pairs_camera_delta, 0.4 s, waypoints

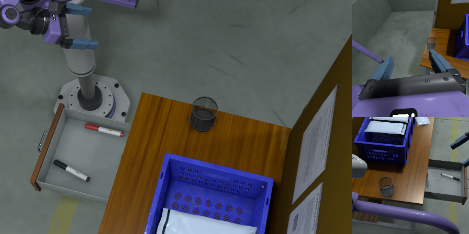R -231 -237 1400, 81 2 58, 22 91 -35, 94. Camera 2430, 4 -41 -91

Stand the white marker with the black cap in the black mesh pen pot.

position x=-4 y=+17 z=+12
